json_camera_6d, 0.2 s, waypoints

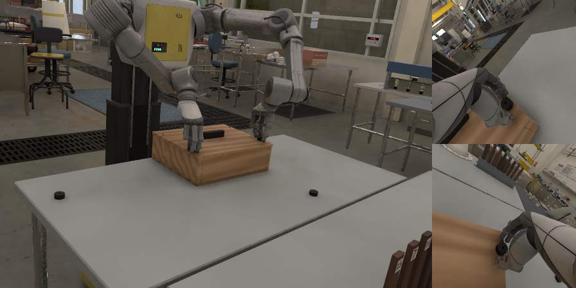R -77 6 1311, -10 96 27, 29 29 -91, 41, tips 14 21 134, 25 79 135, 7 79 135, -10 43 71. L 173 -31 1513, -11 94 32, 29 34 -90, 42, tips 14 -21 134, 25 -79 135, 6 -79 135, -10 -43 71. Base. Camera 529, 10 -95 -30
{"right": {"position": [-0.077, 0.006, 1.311], "rotation": [0.951, 0.013, 0.308, 0.292, 0.288, -0.912], "gripper": 0.041, "thumb": [0.014, 0.021, 0.134], "index": [0.025, 0.079, 0.135], "middle": [0.007, 0.079, 0.135], "ring": [-0.010, 0.043, 0.071]}, "left": {"position": [0.173, -0.031, 1.513], "rotation": [0.952, 0.005, 0.305, 0.286, 0.339, -0.896], "gripper": 0.042, "thumb": [0.014, -0.021, 0.134], "index": [0.025, -0.079, 0.135], "middle": [0.006, -0.079, 0.135], "ring": [-0.010, -0.043, 0.071]}, "base": [0.000, 0.000, 0.000]}

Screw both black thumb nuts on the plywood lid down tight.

{"right": {"position": [-0.079, 0.006, 1.311], "rotation": [0.366, -0.246, 0.898, 0.928, 0.175, -0.330], "gripper": 0.012, "thumb": [0.016, 0.045, 0.129], "index": [0.024, 0.067, 0.133], "middle": [0.007, 0.066, 0.132], "ring": [-0.010, 0.043, 0.068]}, "left": {"position": [0.173, -0.030, 1.514], "rotation": [0.372, -0.240, 0.897, 0.920, 0.222, -0.322], "gripper": 0.031, "thumb": [0.014, -0.024, 0.134], "index": [0.025, -0.077, 0.135], "middle": [0.006, -0.077, 0.135], "ring": [-0.010, -0.043, 0.072]}, "base": [0.000, 0.000, -0.001]}
